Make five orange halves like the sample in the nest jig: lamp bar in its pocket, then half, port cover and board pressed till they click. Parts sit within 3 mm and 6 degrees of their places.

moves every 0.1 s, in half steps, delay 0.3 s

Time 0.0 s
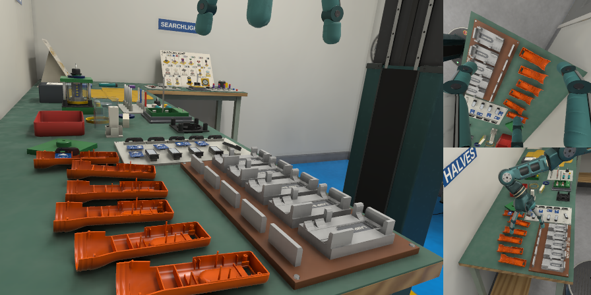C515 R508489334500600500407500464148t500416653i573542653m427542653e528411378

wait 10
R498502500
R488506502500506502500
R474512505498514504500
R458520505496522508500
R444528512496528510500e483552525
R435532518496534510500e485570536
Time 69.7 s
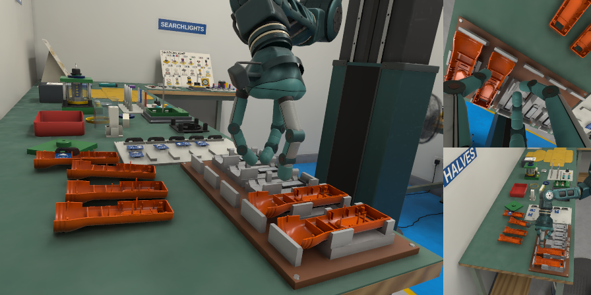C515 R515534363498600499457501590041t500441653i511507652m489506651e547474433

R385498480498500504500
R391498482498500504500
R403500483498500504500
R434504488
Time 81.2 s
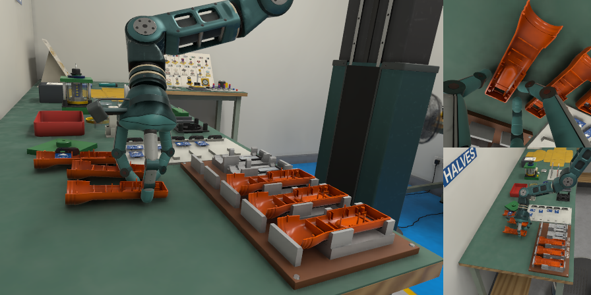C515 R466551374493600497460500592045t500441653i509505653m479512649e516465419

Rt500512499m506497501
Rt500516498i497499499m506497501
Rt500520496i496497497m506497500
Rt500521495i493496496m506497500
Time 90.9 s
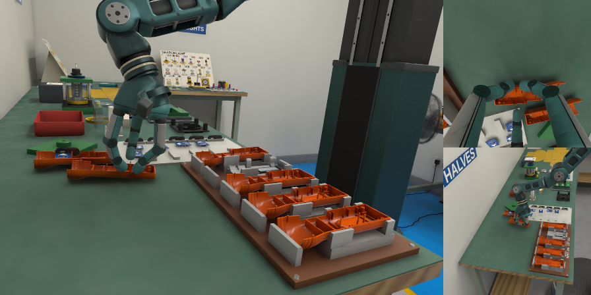C515 R459548382483598496404485525043t500486652i512507652m447530653e505459415

hold
R500502502
hold
hold
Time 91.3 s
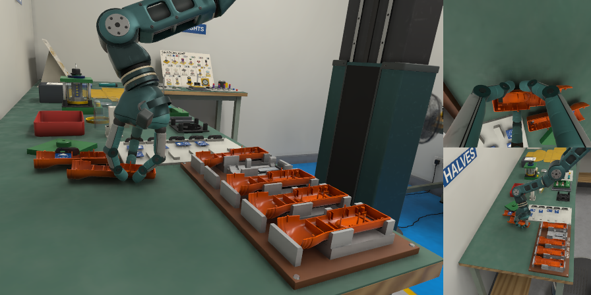C515 R459552382483598496404485525043t500486652i512507652m447531653e502456413

Rm510494500
Rm513492500
Rm513493500
Rm510494500
Rm513493499
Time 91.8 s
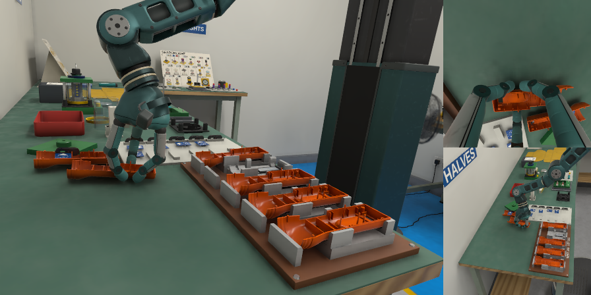C515 R459552382483598496404485525041t500486652i512507652m449530653e502456413

Rm513492498
hold
Ri499499499m513492498
Rt500502499i498499499
Rt500503499i497498499
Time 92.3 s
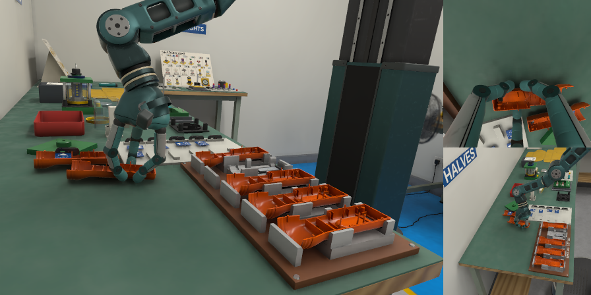C515 R459552382483598496404485525036t500485653i513507653m457525653e502456413

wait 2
R500480500
R500458500
R500434500
R508420502500498500500
R546434505500496498500
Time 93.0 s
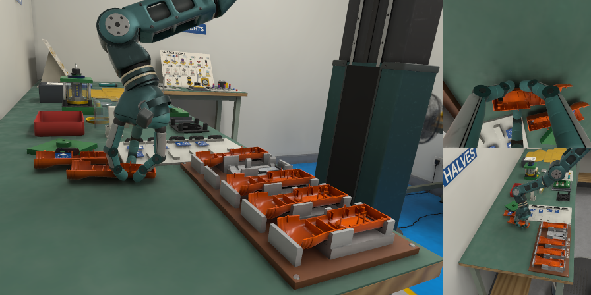C515 R459550382483598496404485525036t500486653i512507653m457525653e503457414

R586460509500494498500
R613480514496492504500
R623488514492490510500
R625494514492490508500
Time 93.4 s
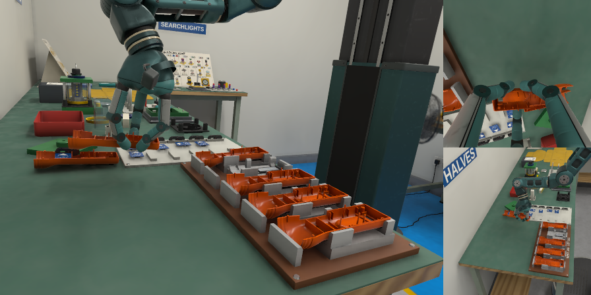C515 R463536383484599495404485524036t500486653i512507653m457525653e514464419

R623498514496490504500
R621502514500492496500
R619504514502492490500
R608506512506492488500
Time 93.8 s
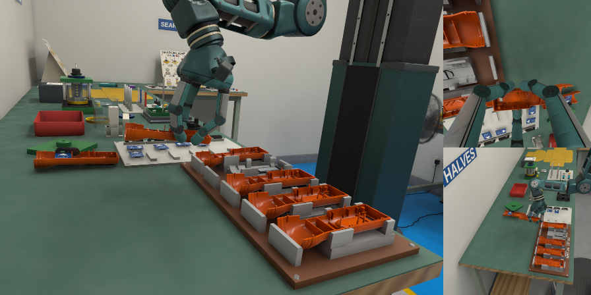C515 R488532385479597490403481518036t500486653i512507653m457525653e538473430

R596506509508492488500
R568504506508494490500
R540504505506496492500
R518502501
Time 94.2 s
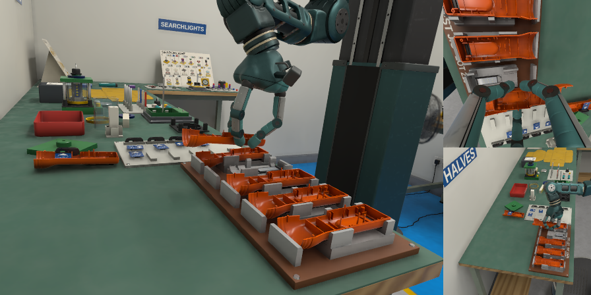C515 R513533388484598490402485512036t500486653i512507653m457525653e554474440

hold
R500500500500500498500
hold
R500502500500500498500
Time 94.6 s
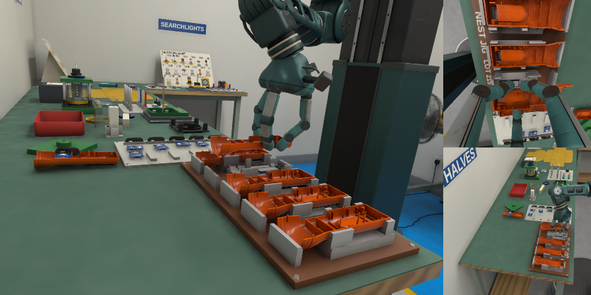C515 R524534389489599494401490508036t500486653i512507653m457525653e556474444

R498512500504502492500
R498524498510502488500
R498530498508502490500
R500528500
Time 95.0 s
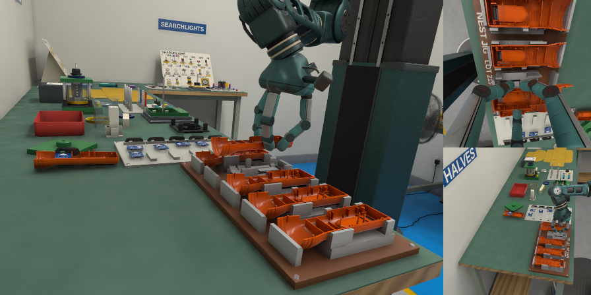C515 R524534389491599494401491508036t500486653i512507653m457525653e555474443

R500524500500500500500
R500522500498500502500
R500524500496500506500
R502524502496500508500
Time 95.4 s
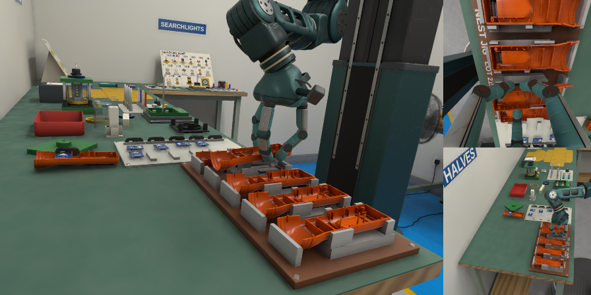C515 R524540389498600499400498509036t500486653i512507653m457525653e552474440

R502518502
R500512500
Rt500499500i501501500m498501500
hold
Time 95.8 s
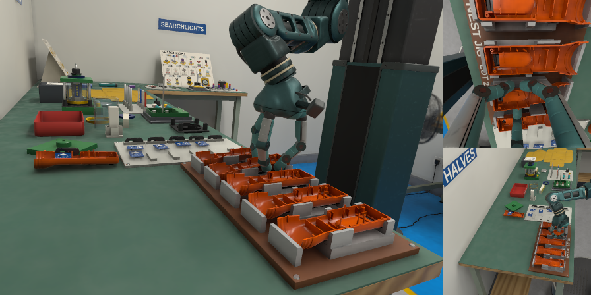C515 R524545389494600497401494509036t500486653i512507653m457525653e553474441

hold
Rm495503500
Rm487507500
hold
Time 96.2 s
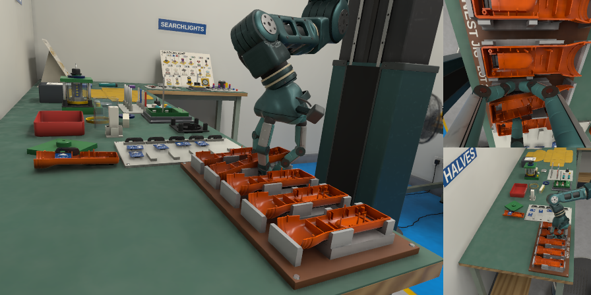C515 R524546389493600497401494509027t500487652i511506652m466520652e553474441

hold
Rm496502500
hold
hold
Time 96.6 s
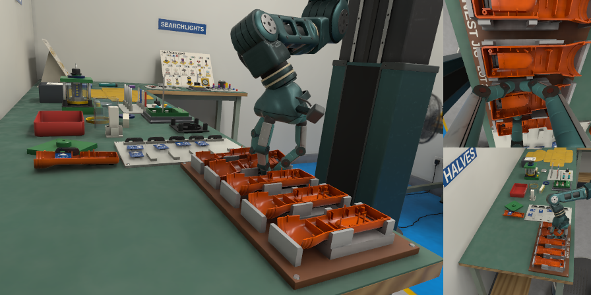C515 R524546389493600497401494509038t500486652i512507652m454527652e553474441

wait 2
R502498498
R502494498
R502480498
R500462500500502500500
R492448508500514498500
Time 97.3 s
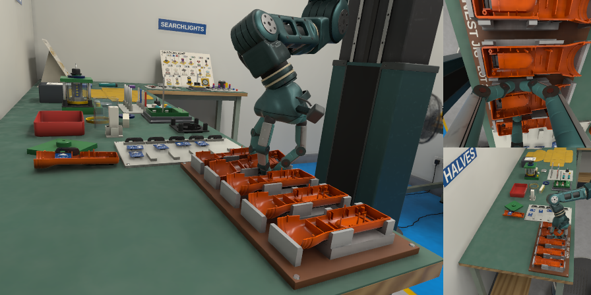C515 R524546389493600497401494509040t500486652i512507652m450529652e553474441

R485444519500530498500
R477464531498550496500
R469486539498566494500
R465498543500574494500
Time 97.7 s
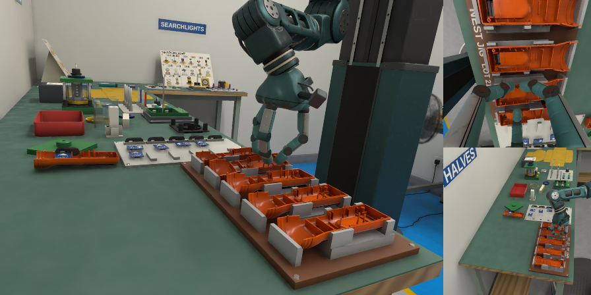C515 R523539390494600497401494513040t500486652i512507652m450529652e554474442

R465500543500576496500
R465502543500574496500
R465502543502572496500
R471504537502564496500
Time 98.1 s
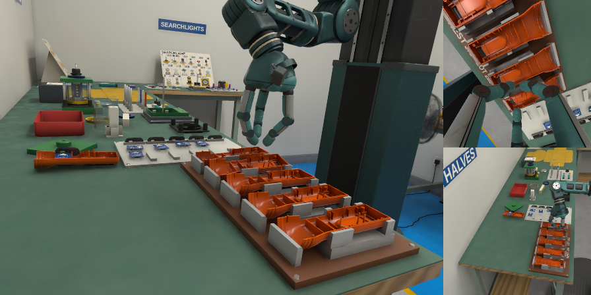C515 R517534397497600498416498555040t500486652i512507652m450529652e560473443

R477508529502552498500
R485514519502532500500
R492518512502518502500
R496512506
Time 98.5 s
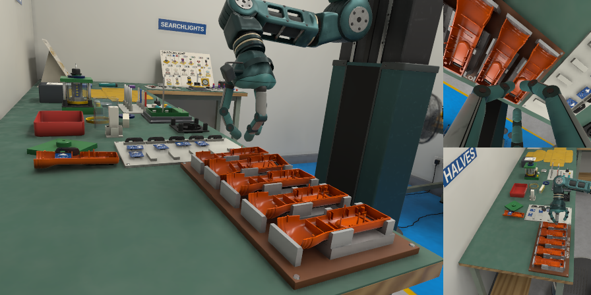C515 R511534406500600499456501590040t500486652i512507652m450529652e566472441

R500504502500502500500
hold
R500500498
Rt500511497i492495497m510494500
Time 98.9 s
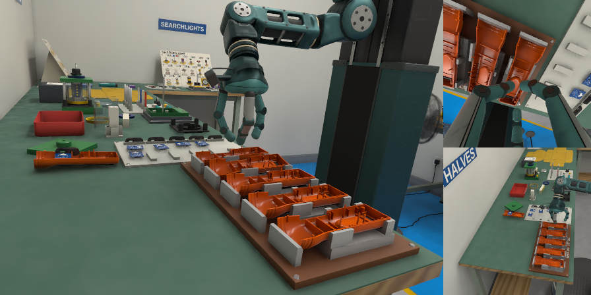C515 R508537409500600500472500596040t500486652i512507652m450529652e567472441

Rt500513496i490494495m509495501
Ri490494495m507496502
Rm506496502
Rm507496502
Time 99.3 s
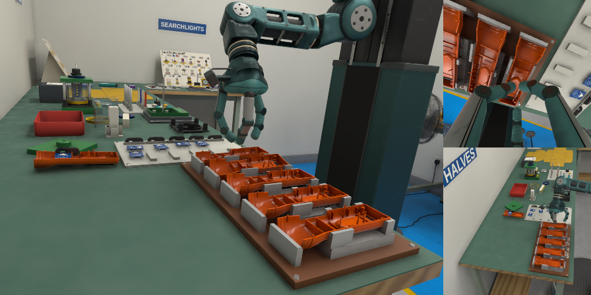C515 R508537409500600500472500596031t500492651i509505651m454526652e567472441

Rm508495501
Rm509495500
Rm510494500
Rm510494499
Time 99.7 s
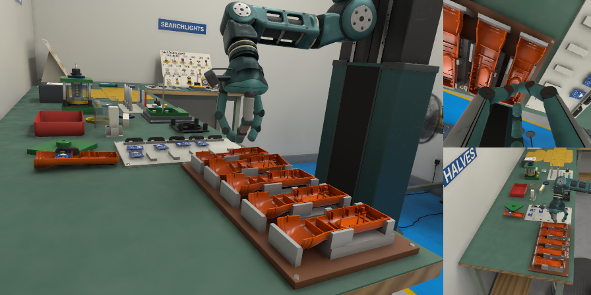C515 R508537409500600500472500596023t500495650i508504651m461522654e567472441

Rm510494499
Rm510494498
Rm509495498
Rm509495498
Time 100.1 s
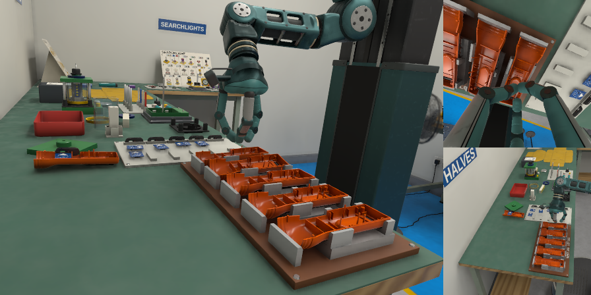C515 R508537409500600500472500596013t500495650i508504651m474515654e567472441

Rm509495498
Rm509495497
Rm509495497
Rm509495496
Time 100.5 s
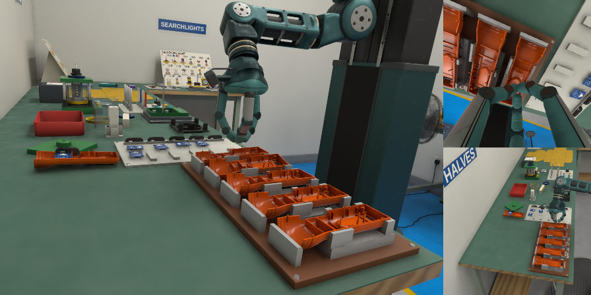C515 R508537409500600500472500596005t500495651i508504651m485509652e567472441

Rm509495496
hold
R500504500
R500510500
R500514500
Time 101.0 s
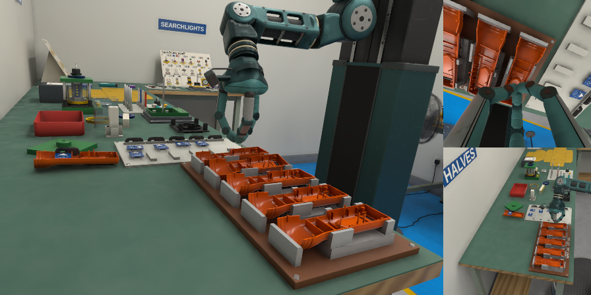C515 R508537409500600500472500596000t500494651i508504651m492505650e567472441

R498514500
R498512500
R500512500
R500510500
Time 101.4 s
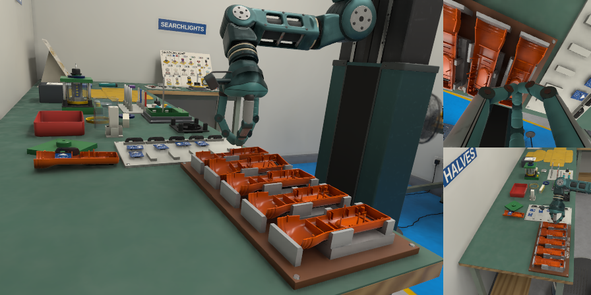C515 R508539409500600500472500596000t500494651i508504651m492504650e567472441

R500510500
R500510500
R500510500
R500508500
